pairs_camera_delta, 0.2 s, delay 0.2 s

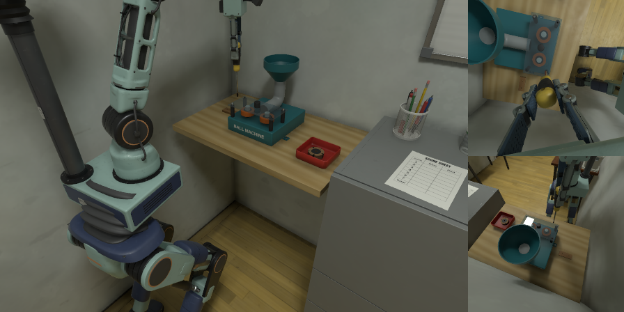R 8 -372 1077, 2 83 56, -23 55 -80, 32. Base. Camera 1425, -2 -82 -57

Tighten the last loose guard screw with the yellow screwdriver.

position x=-20 y=+8 z=+11 rotation rx=-0.8 ry=-27.3 rz=-18.6 grip=-9
